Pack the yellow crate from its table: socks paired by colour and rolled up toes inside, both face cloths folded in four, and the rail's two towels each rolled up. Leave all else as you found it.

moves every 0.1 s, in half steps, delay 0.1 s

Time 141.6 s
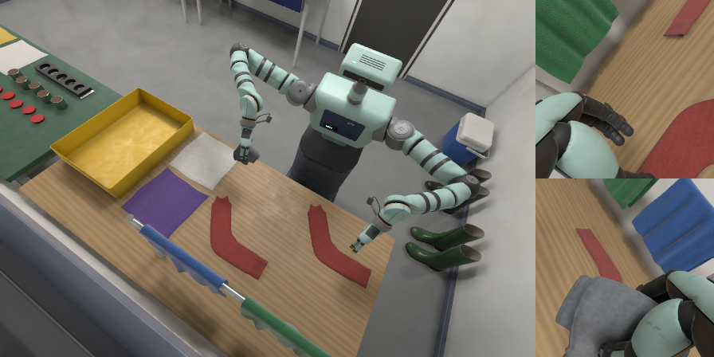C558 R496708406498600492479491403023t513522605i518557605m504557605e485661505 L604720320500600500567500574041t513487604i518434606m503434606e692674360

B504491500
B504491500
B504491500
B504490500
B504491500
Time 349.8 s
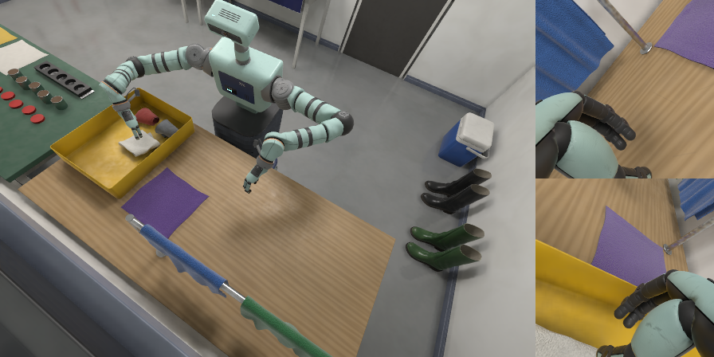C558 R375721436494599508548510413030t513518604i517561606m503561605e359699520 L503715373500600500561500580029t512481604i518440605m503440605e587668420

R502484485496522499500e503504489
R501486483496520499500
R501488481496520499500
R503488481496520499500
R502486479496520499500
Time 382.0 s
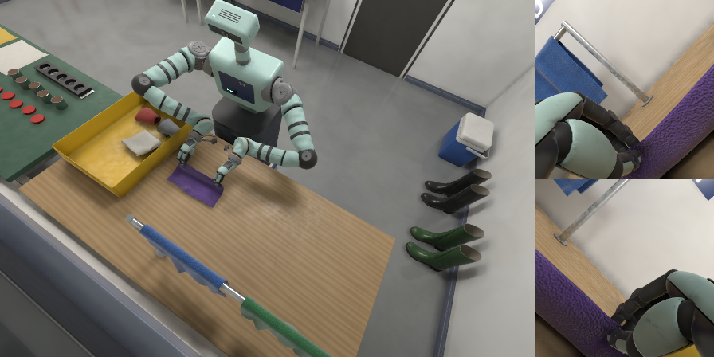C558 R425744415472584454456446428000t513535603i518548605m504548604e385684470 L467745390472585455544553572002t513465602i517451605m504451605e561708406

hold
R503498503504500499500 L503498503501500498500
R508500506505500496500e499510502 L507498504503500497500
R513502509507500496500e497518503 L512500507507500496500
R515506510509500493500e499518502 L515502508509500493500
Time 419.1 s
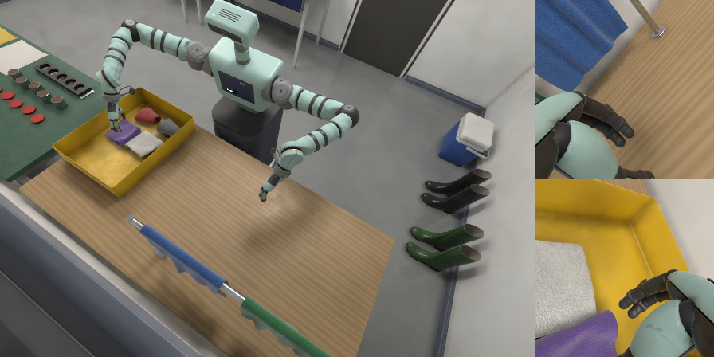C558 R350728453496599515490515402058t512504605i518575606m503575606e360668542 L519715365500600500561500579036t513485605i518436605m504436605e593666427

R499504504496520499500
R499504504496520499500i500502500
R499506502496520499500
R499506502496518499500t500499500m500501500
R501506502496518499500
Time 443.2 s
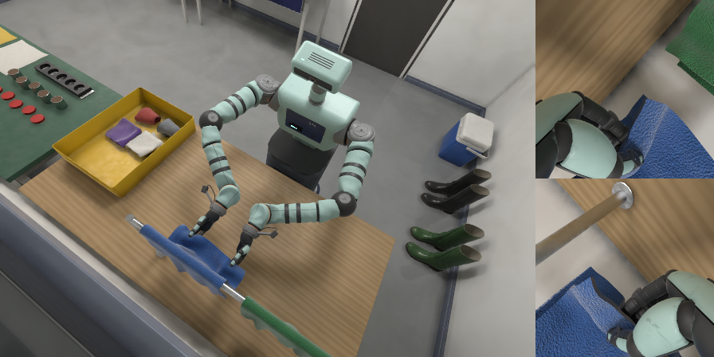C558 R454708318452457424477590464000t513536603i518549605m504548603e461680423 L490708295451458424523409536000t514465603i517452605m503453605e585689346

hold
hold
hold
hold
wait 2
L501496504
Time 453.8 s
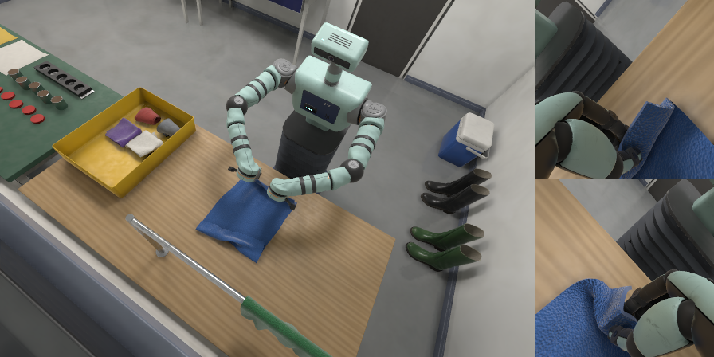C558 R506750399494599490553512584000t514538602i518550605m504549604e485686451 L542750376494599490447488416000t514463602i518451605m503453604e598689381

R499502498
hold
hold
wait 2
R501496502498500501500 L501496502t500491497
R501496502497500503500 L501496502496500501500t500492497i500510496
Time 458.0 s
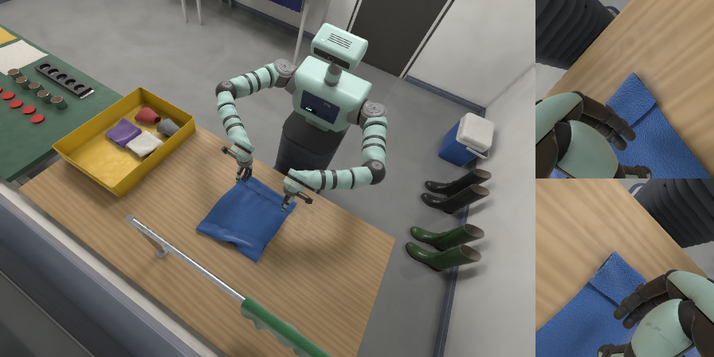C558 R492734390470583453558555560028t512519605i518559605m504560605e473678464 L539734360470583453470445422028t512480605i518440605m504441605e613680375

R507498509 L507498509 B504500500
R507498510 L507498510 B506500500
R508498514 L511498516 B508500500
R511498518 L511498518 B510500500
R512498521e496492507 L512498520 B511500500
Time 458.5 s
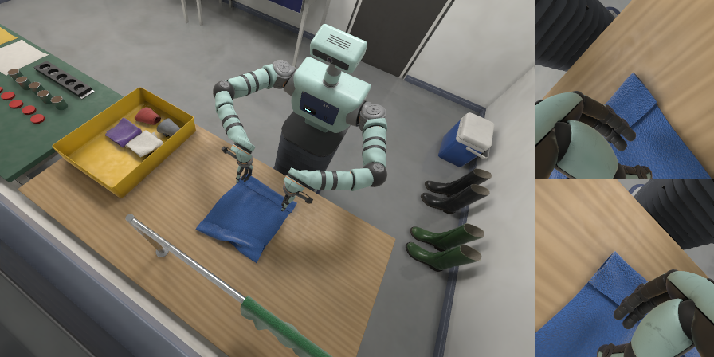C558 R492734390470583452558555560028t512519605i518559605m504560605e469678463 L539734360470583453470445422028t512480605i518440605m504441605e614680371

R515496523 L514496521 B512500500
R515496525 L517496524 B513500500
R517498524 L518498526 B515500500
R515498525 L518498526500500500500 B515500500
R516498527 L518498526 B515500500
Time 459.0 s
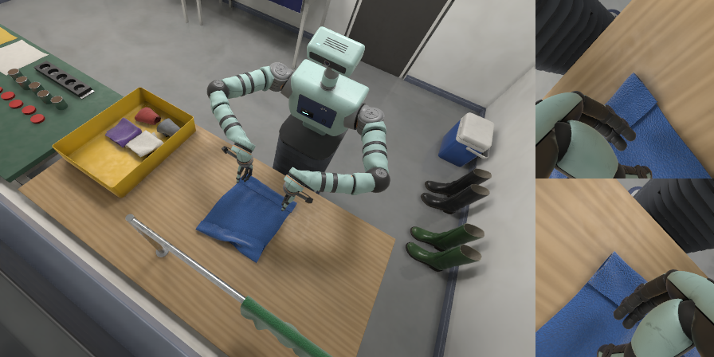C558 R492734390470583452558555559028t512519605i518559605m504560605e463675460 L539734360470583453471445422028t512480605i518440605m504441605e615679364

R519496530 L518498528 B516500500
R519496530 L519496530 B517500500
R518498526 L518498528 B516500500
R518498526 L518498526 B515500500
R516496527 L518498526 B515500500
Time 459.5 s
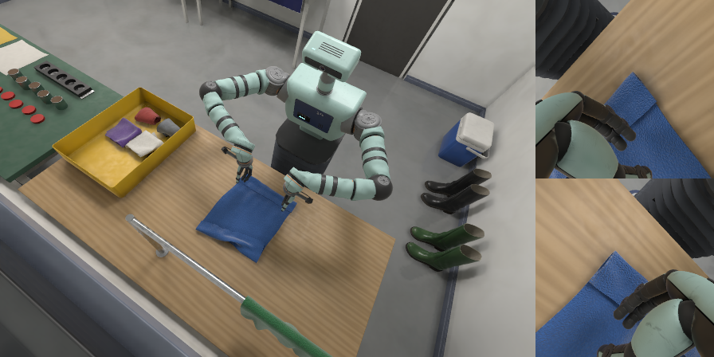C558 R492734390470583452558555559028t512519605i518559605m504560605e458674457 L539734360470583453471445422028t512480605i518440605m504441605e614678358

R516496527 L516496527 B515500500
R515496523 L515496523 B513500500
R514498521 L514498519 B512500500
R514496521 L512498521 B511500500
R511496518 L511496518 B509500500
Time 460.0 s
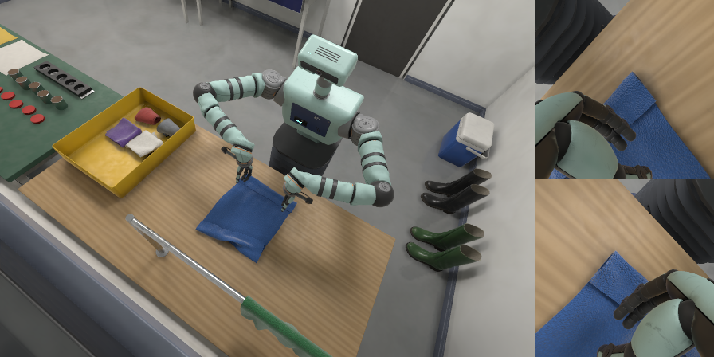C558 R492734390470583452558555559028t512519605i518559605m504560605e451673453 L539734360470583453471445422028t512480605i518440605m504441605e613677350

R508498514 L510496514 B508500500
R508498512 L508496512 B506500500
R506496507 L505498509 B504500500
R504496505 B503500500
L503496503
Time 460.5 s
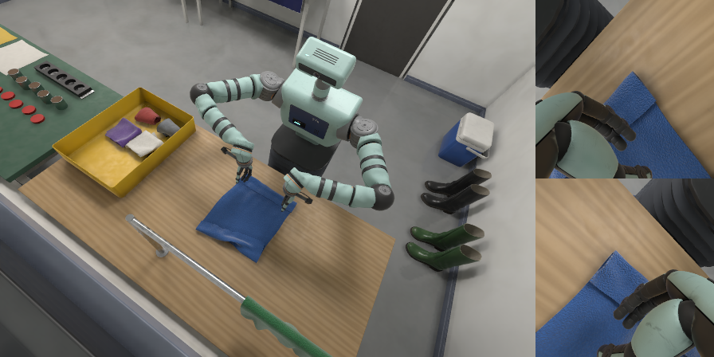C558 R492734390470583453558555560028t512519605i518559605m504560605e449673451 L539734360470583453471445422028t512480605i518440605m504441605e612677347

hold
hold
R501496504500508500500i500501500 L503496503500492500500t500501500m500499500
R502494506502518499500t500499500m500501500 L505494503502482499500t500502500i500499500
R502492508501526498500i500501500 L507492502502476499500m500499500
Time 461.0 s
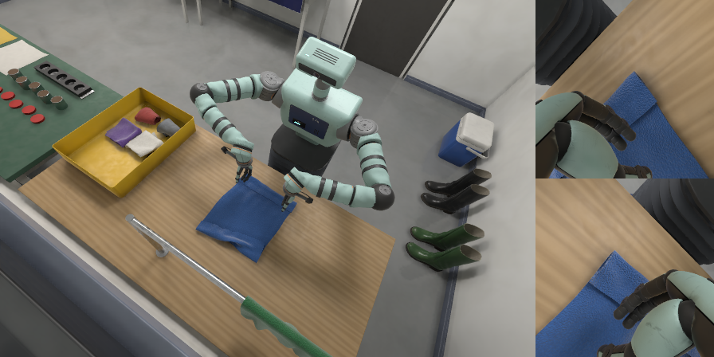C558 R491733390467583455562555556028t512519605i518560605m504560605e449672451 L539733360474583452476446420029t512481605i518440605m504440605e612676347

R502492508501530498500t500498500i500501500m500502500 L509492504501470498500i500498500m500498500
R503494510504532499500i500501500 L508492506503466497500i500499500
R505494509504534499500t500498500i500502500m500502500 L508492506504464499500t501502500i500498500
R504492507503536497500 L508494506504464499500i500499500m500499500
R504492507503536497500t500498500i500502500 L508494506504466499500i500498500m500499500
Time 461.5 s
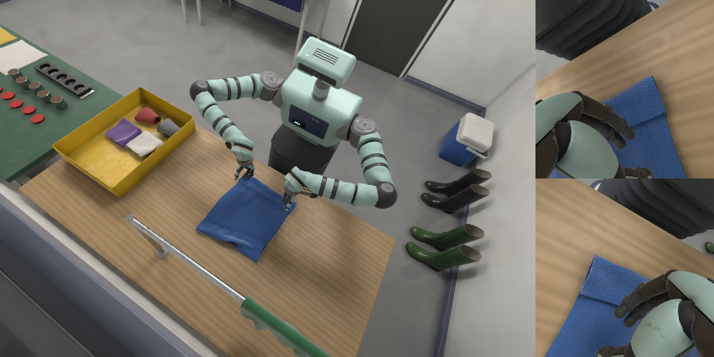C558 R492732392457585469578552535033t512517605i518562605m504562605e450669451 L542732361491585448502448414033t513483605i518438605m503438605e613673348

R504494507503536497500m500501500 L505494505503466497500t500501500i500499500m500499500
R504494507503536497500t500498500i500501500m500501500 L505494505503464497500t500502500i500499500m500498500
R502494508501536498500i500501500m500501500 L506494507502464499500
R504496507501536498500i500501500m500502500 L506494507502464499500t500502500i500499500
R504496507503536497500i500501500 L504496507504464499500m500499500
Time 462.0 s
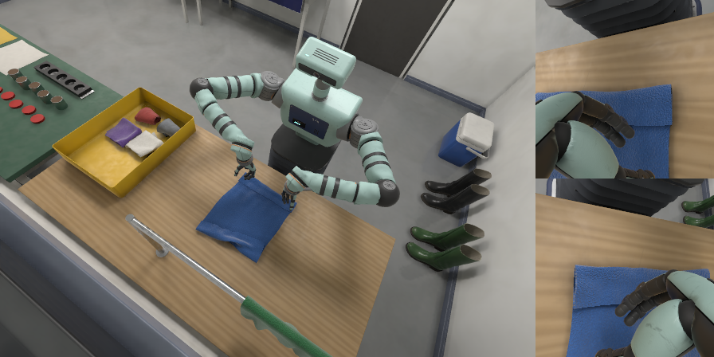C558 R492732394452587486586550510036t512515605i518564605m504563605e450667452 L544732362508586450527450418036t513485605i518437605m503436605e613671348

R504496507504536499500t501498500i500502500m500502500 L504496507504464499500t500502500i500498500m500499500
R504496507504536499500 L504496505503466497500t500501500m500499500
R504496507503534497500t500498500i500502500m500501500 L504496505503466497500t500502500i500498500m500498500
R504496507503534497500 L504496507504464499500t500501500
R504496507501536498500t500498500m500501500 L504496507502464499500t500502500i500498500
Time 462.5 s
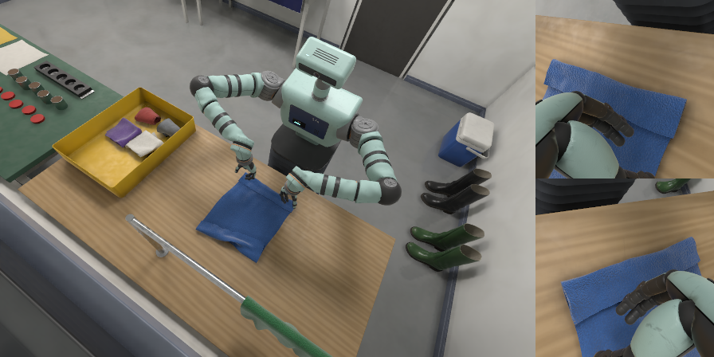C558 R493731397453588508585548480040t513513605i518566605m503566605e451664452 L545731363527588461555452431041t513487605i518434605m503434605e614668348

R504496507501536498500i500501500 L504498507502464499500i500499500m500499500
R504496507503536497500i500501500m500502500 L504496507504464499500i500499500m500499500
R504498505501536498500t500499500i500501500 L504496507504464499500t500501500i500499500
R504498505499534498500 L506498507502466499500
R504496507497528497500e498492509 L504498505501472504500
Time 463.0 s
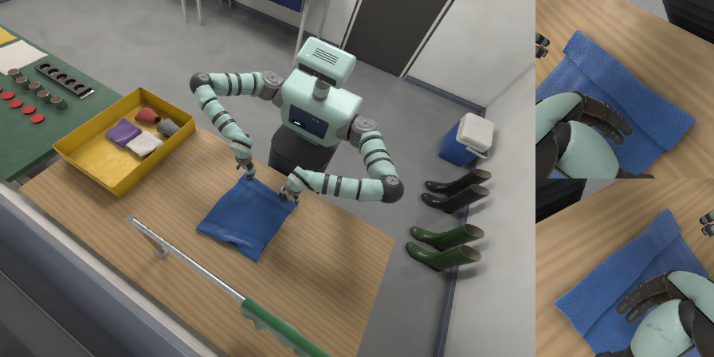C558 R494731399460589524575546452043t513511605i518567605m503568605e450662453 L546731365539588474574453453043t512489605i518433605m503433605e615665349

R502496506493524498500e497494511 L504496505498476509500
R504498505491522498500 L504498505497478511500
R504498505489520499500 L504498505499480511500
R504498505489520499500 L504498505498480509500
R504500505491520498500 L504498505498480509500
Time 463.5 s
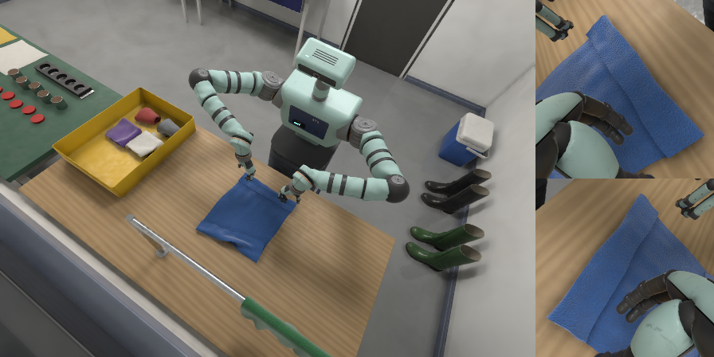C558 R495731399466591524564541435044t513511605i518567605m503568605e449661457 L547731366536591480586459469044t512489605i518433605m503433605e619665349

R504498505491520496500 L502498506498480509500
R504498505491520496500 L502500506498478509500
R503500503491522498500 L502500506497478511500
R505500503489522499500 L502500506497480511500e509496502
R505500505489520499500 L502500506498480509500
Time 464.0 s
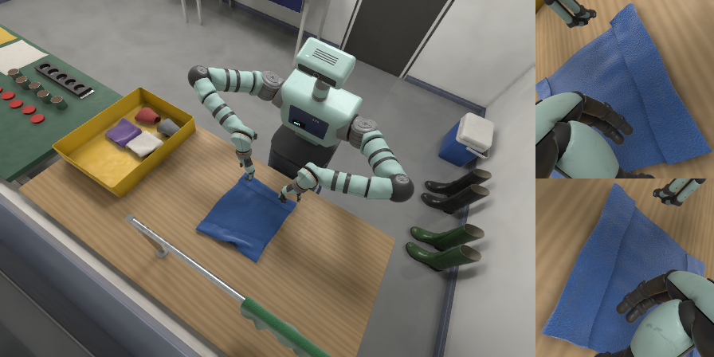C558 R496732400474594522549532419044t513511605i518567605m503568605e448661461 L547732368531594485594468490044t512489605i518433605m503433605e623664350

R505500505491520498500 L504500505498480509500
R505500505491522498500 L502498508498480509500
R505500505491522498500 L502500508498480509500
R505502503489520499500 L502502506497478511500
R505502503489520499500 L502502506497478511500
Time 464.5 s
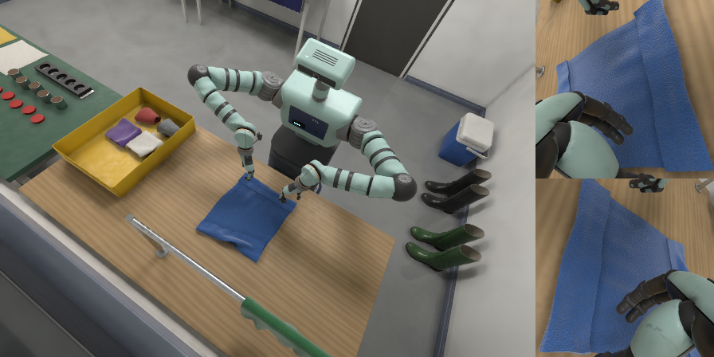C558 R497733401479596519534525409044t513511605i518567605m503568605e447661462 L547733369525596489597475507044t512489605i518433605m503433605e624664350

R505502505491520496500 L502502508498480509500
R507502504491520496500 L500502508498480509500
R507502504491522498500 L500502508498480509500
R507502504491522498500 L502502506498480509500
R507502502489520499500 L502502508498478509500
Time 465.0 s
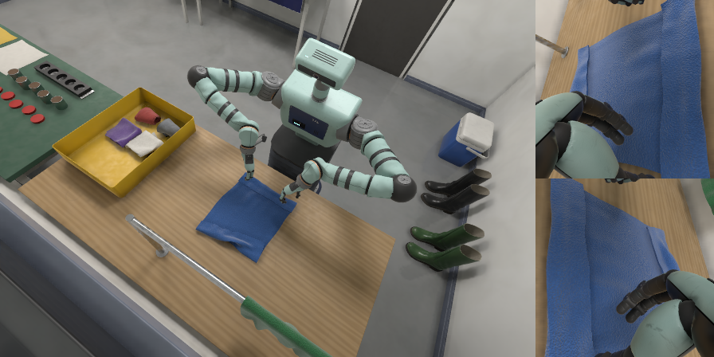C558 R499734401485598513513515402044t513511605i518567605m503568605e447662462 L546734371518598492595485529044t512489605i518433605m503433605e625665349

R507502502489520499500 L500502508496478509500
R507502504491520498500 L500504508497480511500
R507504504491520498500 L500504508499480511500
R507504504489520499500e503504487 L500502508498480509500
R507502504489520499500 L500502508498480509500
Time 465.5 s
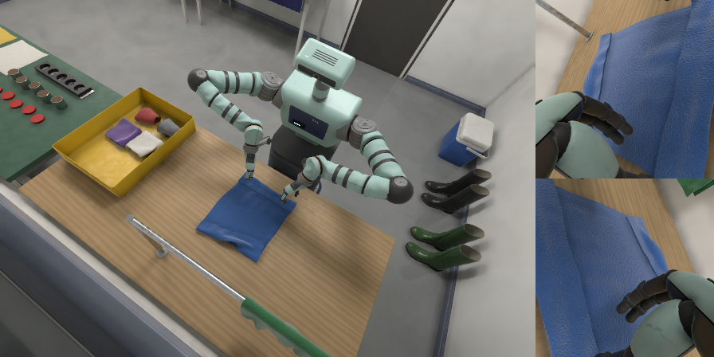C558 R500736401489599506494505400044t513511605i518567605m503568605e447664460 L546736372510599493588494548044t512489605i518433605m503433605e622667349

R507502504491522498500 L500504508498478509500
R507506504491522498500 L500506508496478509500
R509504502491520498500 L498504509496480509500
R513504501491520498500e521476463 L498504509498480509500
R515504502491518498500e568394437 L500502508498482509500
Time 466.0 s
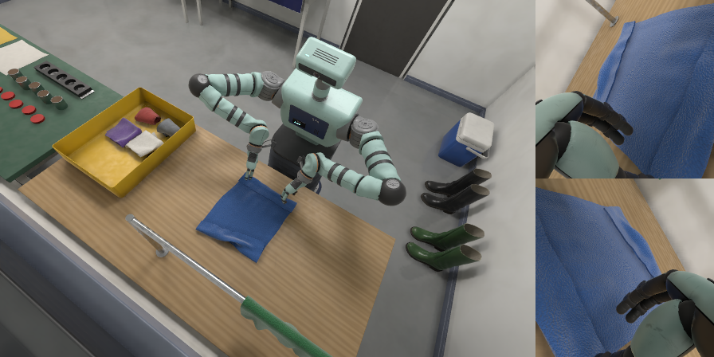C558 R503738402492600499474497403044t513511605i518567605m503568605e450663453 L545738374503600492576503564044t512489605i518433605m503433605e616670348

R509502504491516498500e612352427 L502502508498482509500
R507500504491522498500e647360423 L503504510498480509500
R507504504489530499500e660402419 L501506512497472511500
R506506500489530499500e592470445 L497508511496470514500
R508506500489526499500e489538474 L494506510497476511500
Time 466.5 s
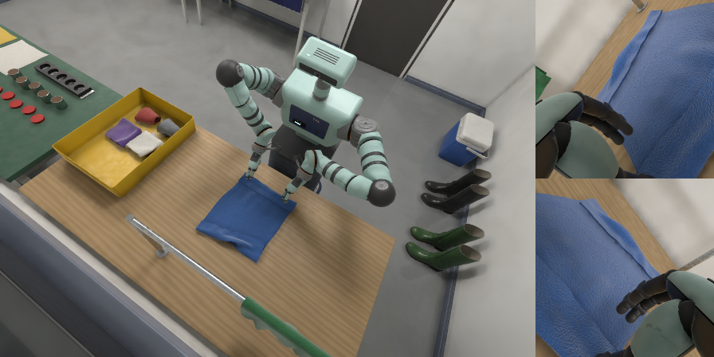C558 R505740401493599491454489412044t513511605i518567605m503568605e482636434 L545740376495599490559512580044t512489605i518433605m503433605e607672348

R502506501494518500500e446562492 L496502507498486507500
R499500502 L495498505499494502500
hold
hold
L505496503
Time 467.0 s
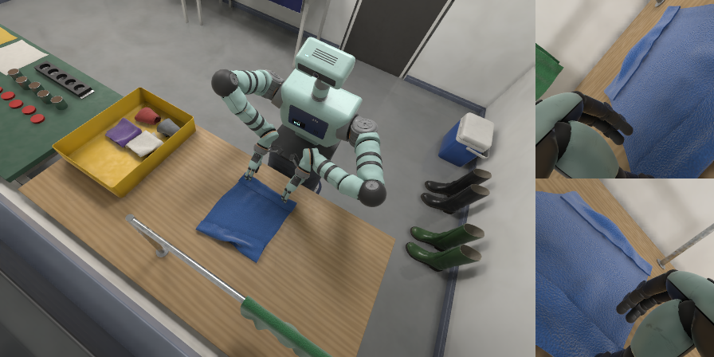C558 R505740401492599489447486416044t513511605i518567605m503568605e476643433 L544740377493599488553514583044t512489605i518433605m503433605e604673348

hold
L499498502
L499502504498500501500
L500504508
L502502508
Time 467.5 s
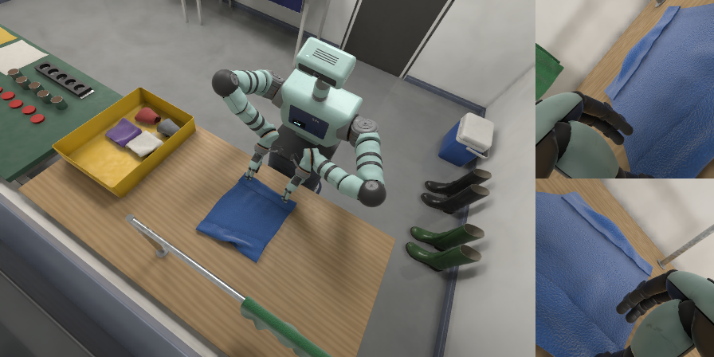C558 R505741401492599489447486416044t513511605i518567605m503568605e476643433 L544741377492599488553514583044t512489605i518433605m503433605e603673348

hold
hold
hold
R499506498503500497500e482520503 L498506499504500499500
R497512497505500495500e467528509 L496512495506500498500
R496510501501500498500e474526505 L498508501
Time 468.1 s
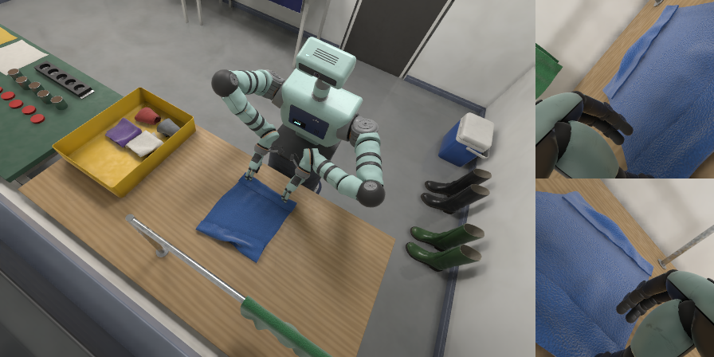C558 R505741401493599490447488416044t513511605i518567605m503568605e474644434 L544742378493599489553513583044t512489605i518433605m503433605e603674348

R499506504498500501500e482524501 L502502508500500500500
R504504507495500504500e486530494 L503500512496500501500
R505508509493500504500e479544493 L504506513493500504500
R504510507493500504500e468558499 L501506512493500504500
R502516506495500504500e460574505 L502510508495500504500e484512502
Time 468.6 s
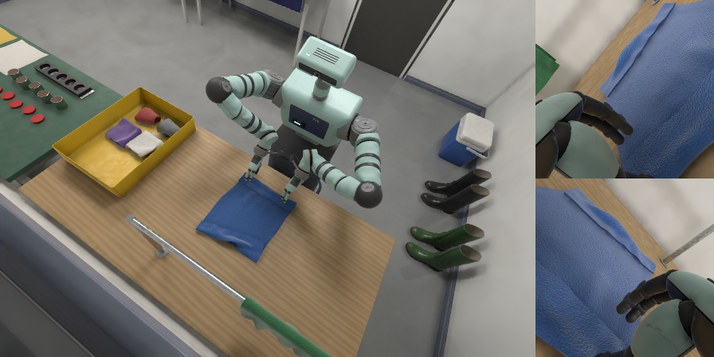C558 R505744402492599487447485417044t513511605i518567605m503568605e467656433 L544745379491599487553516583044t512489605i518433605m503433605e600678349

R499516504e465564510 L501512504497500503500
R501518504498500501500e482546503 L501516504
R503522503e489542499 L503522503
R502524501e490542501 L502524501
R502520499 L501520502
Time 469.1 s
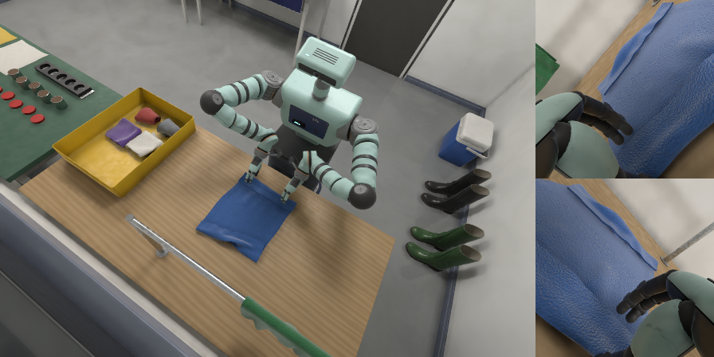C558 R505750402491598485447483417044t513511605i518567605m503568605e462670434 L544750379490598485553518583044t512489605i518433605m503433605e598682349

R502514501498500501500t500503500i500497500m500497500e494528502 L501516502498500501500t500497500i500503500m500503500e506532498
R503508503493500504500t500504500i500498500m500499500e482548511 L501508502495500504500t500495500m500502500e508538500
R501500502489500505500t500509499i500495499m500498499e473570522 L501502502490500507500t500498500i500502500m500502500e504534501
R501498502488500508500t500504500i500496500m500496500e475576528 L501498504488500508500i500501500
R501500504488500508500t500503500m500498500e481576528 L501498504488500508500t500495499i500504499m500503499e503534503
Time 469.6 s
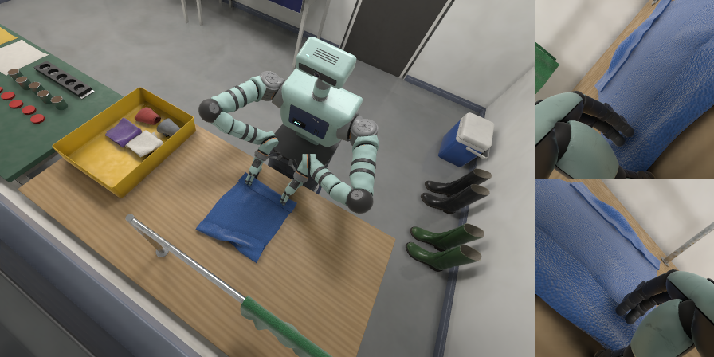C558 R505753402488597480448477418035t513517604i518563605m503566605e457684437 L544753379487597480552524582038t512485605i518435605m503435605e599690349

R501498502488500508500t501508499i500494500m500496500e487568527 L501500502488500508500t501490498i500508499m500504499e516550504
R501500502486500508500t500503500i500497500m500497500e491564526 L501500502488500510500t501490498m500504499e522560504
R502500501486500508500t500503500i500495500m500496500e494558523 L500498500488500510500t501487497i500509498m500505499e521558507
R502498501488500510500t499502500i500496500m500494500e498552521 L502498501488500508500t500493499i500505499m500505500
R502500501488500510500i500495500m500496500e502546520 L502498501486500508500t499505502i500499501m500500501e515544510
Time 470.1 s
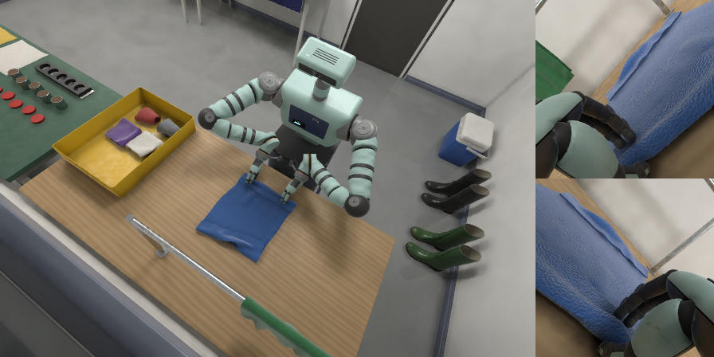C558 R505753402481593469450464422024t513522604i518557605m504560605e455701444 L544754379480593469550536578018t513473602i518445604m503441604e603704351

R501500504486500508500t500503500i500495500m500494500 L501498504486500510500t499503503i500502502m500504501
R501500502486500508500i500495500e502536514 L501500502488500510500i500506502m500509501
R502500499488500508500t500502500i500495500m500496500 L501500502490500507500t500497500i500504500m500507500e511530509
R502498501497500503500t500502500m500496500e500516508 L501498502t500495500i500505500m500505500
R502496501503498497500t500502501m500496500e496498507 L502496499503500497500t500496499i500504499m500501499
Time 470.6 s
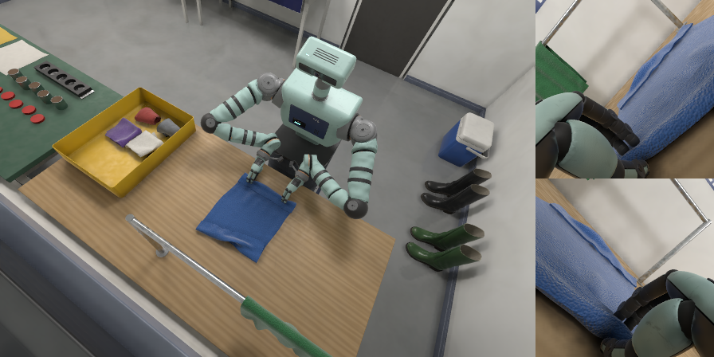C558 R505754401474588460452452426013t513526604i518550605m504553605e456710448 L544753379474588460547548574012t513474604i518449606m503448605e607713353

R500494500509500493500t500502501m500496500e491486505 L500494500510500493500t501491498i499508498m500503499e505488495
R498492501514500492500t500502500m500499500e490480503 L500492500514498492500t502485495i499511496m500505498
R499490498520500488500t500506498i500494498m500498499e487476506 L500490500518500489500e510484493
R501488498523500485500t501512496i499490497m500496498e486474510 L498490499523500485500t501489496e514480492
R501488498521500486500t501512496e488472508 L499490498523500485500t501491497e510474491
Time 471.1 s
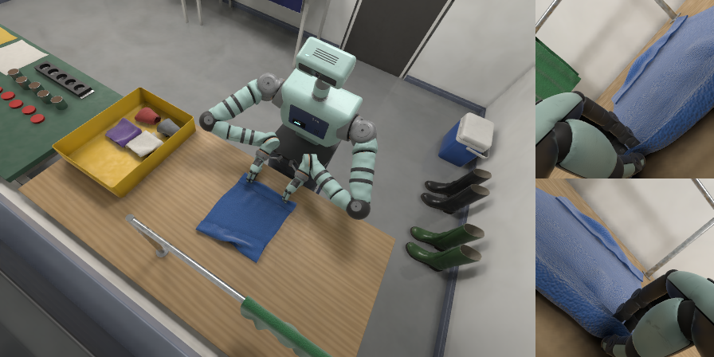C558 R504753401482594472449467421006t513529604i518547605m504549605e453706450 L543752378482594471550534579002t513468603i517454605m503452604e610710352

R499490498517500487500e488468503 L500490500518500489500t500493498i500506498m500501500e506470490
R498492499516500489500t501510497 L498492499516500489500t500494498
R499492498516500489500t501509497i500495498m500498500 L498492499516500489500t500496499i500504499
R499492498518500489500t501508498i500496499 L499492498518500489500t500497499m500500501
R499492498518500489500t500506498m500499500 L499492498518500489500t500498500i500503500
